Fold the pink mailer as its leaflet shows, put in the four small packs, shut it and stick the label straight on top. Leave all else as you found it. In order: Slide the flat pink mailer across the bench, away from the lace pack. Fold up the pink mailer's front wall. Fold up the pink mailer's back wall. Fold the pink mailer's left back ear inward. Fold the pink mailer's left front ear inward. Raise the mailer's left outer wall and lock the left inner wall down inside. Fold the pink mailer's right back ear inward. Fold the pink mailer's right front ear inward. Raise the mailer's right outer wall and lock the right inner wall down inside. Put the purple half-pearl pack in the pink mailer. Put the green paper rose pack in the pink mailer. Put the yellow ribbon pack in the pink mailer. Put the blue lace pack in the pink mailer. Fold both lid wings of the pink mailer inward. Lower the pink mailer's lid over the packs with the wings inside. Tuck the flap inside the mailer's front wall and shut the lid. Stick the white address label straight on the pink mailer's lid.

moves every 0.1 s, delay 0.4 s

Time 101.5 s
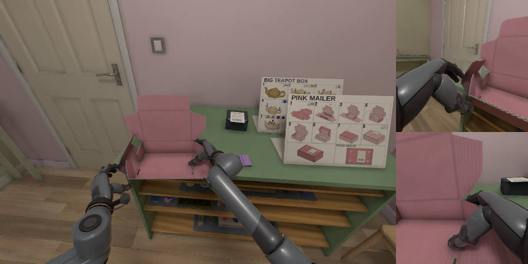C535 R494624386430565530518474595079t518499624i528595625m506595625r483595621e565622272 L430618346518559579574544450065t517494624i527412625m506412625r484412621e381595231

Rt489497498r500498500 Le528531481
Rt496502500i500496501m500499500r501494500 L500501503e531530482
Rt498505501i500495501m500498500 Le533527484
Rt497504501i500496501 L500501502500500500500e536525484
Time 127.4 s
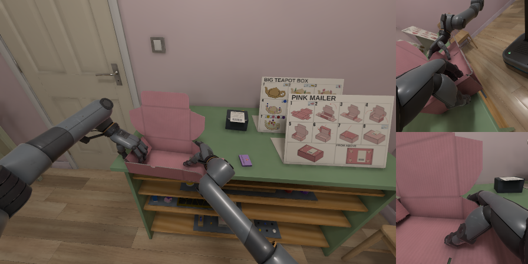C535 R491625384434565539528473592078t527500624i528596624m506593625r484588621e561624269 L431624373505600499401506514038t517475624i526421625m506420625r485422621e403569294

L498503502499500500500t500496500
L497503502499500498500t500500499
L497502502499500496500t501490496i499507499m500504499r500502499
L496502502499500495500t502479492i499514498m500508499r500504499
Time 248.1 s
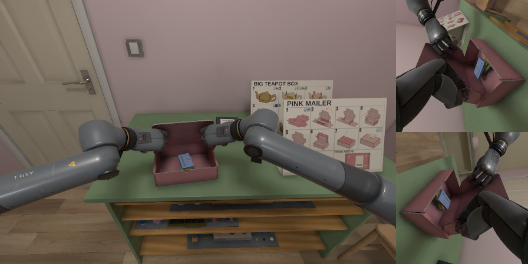C535 R511596368489572568401490495000t516531623i523544623m506547624r486566621e608579283 L462598361490572569403508478000t516469622i523456623m506453624r486433620e378566264

R501508502 Lt505483495
R501504502500501500500
hold
hold
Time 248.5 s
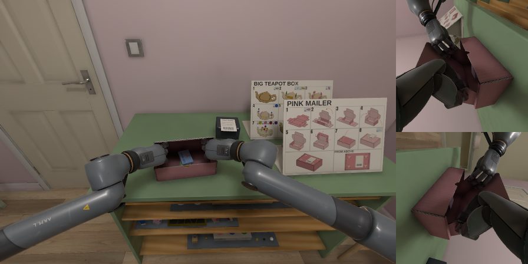C535 R511605370487550586401488491000t516531623i523544623m506547624r486565620e607594274 L462607363488550586402510481000t515469622i523456623m506453624r486433620e381586256

Lt505487497i500506498m500504498
Lt502496499i500502499m500502499
Lt500501500i500499500m500499500
Rt505518494i499492496m500494497r500499500 Lt500501500m500499500r500498500
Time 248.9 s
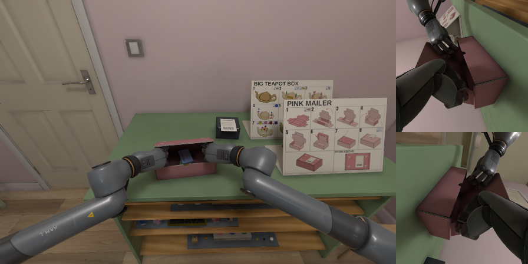C535 R511606370487546588401488491000t516531623i523544623m506547624r486565620e606596272 L461608363488546588402510481000t515469622i523456623m506453624r486433620e382589255

Lt500502500i500499501m500498500r500497500
Lt500502500i500498501m500498500r500497500
Lt500505500i501493501m500493500r499494500
Lt501510501i502479500m500483500r499489501
Lt502515501i502476501m500482500r499486501
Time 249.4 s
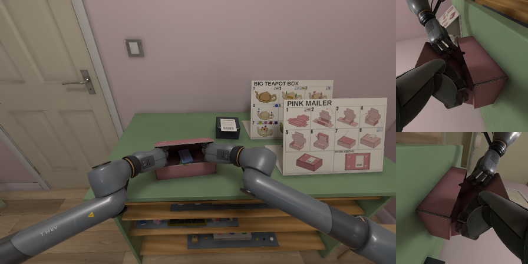C535 R511606370487546588401488491000t516531623i523544623m506547624r486565620e606596272 L461609363487547587402509481001t515470623i523454623m506451624r486433620e382589255

Lt501515501i502477501m500483500r499484500
Lt501509500i501487500m500487500r499484499
Lt500503500r499487499
Lt500498500
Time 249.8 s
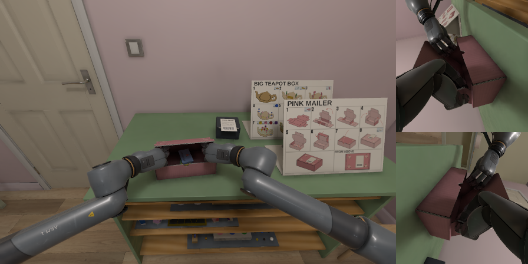C535 R511606370487546588401488491000t517531623i523544622m506547624r486565620e606596272 L461609363487547587402510480015t515475623i524446624m506443624r485426621e382589255

Rm500494497r500499500 Lt500496500
Lt500496500
Lr500500501
L500499497r500501500
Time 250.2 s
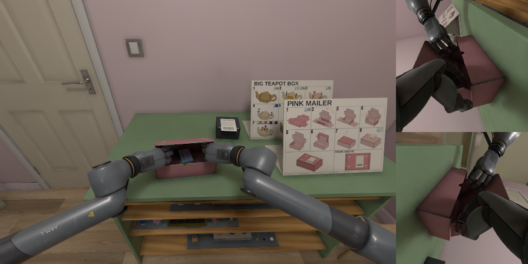C535 R511606370487546588401488491000t517531623i523544622m506547624r486565620e606596272 L461609363487547587402509480049t516489624i526423625m506424624r483407621e382589255

L500490481499500502500r500502500
L496482467496500503500r500503500
R501502500 L482485469493499500500r500503500
L468492479489498496500r500504500
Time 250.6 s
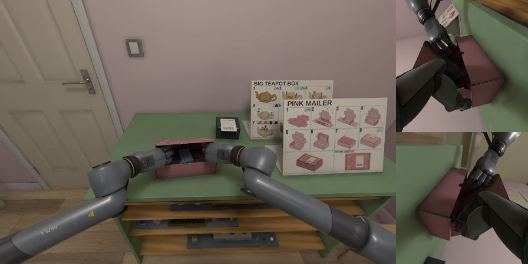C535 R511606370487546588401488491000t517530623i523544622m506546624r486564620e606596272 L461609363487547587402509480046t517485624i526422625m506423624r483404621e382589255

L463493494486497495500r500505500
L464490508485495496500r500505500
Rm500493497r500499500 L471484518484493498500r500504500
L480480523484492499500r500504500e504475518
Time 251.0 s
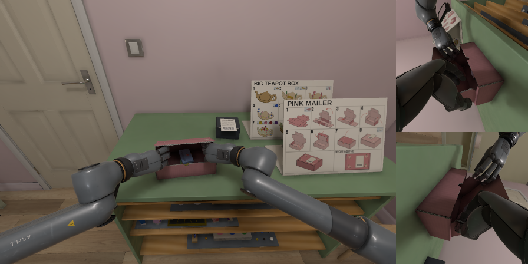C535 R511607370487546588401488491000t517530623i523543622m506546624r486564620e606596272 L458603353486552584402507479045t517484624i526422625m506422624r483407621e376578248

L495477525483494499500r500504500e508501533
L510478525481496499500r500504500
L523480525480498499500r500504500
L532483524480499499500r500504500
